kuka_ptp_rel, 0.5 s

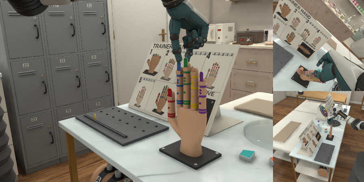R joints 45 49 49 50 -77 -33, 491 -635 254, -10 -1 -99, 99 4 -10, 5, tips 15 33 124, 15 63 126, 7 43 74, -10 40 66, -22 39 60. Torso joints 453. Base. Camera 7 -1083 331, 58 78 -24, 80 -60 -5

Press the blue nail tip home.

PTP_REL {A1 -6.47, A2 3.02, A3 12.34, A4 3.45, A5 -2.85, A6 8.24}
GRIP(11.2)
SET_thumb({thumb_x -0.8, thumb_y -1.1, thumb_z 0.5})
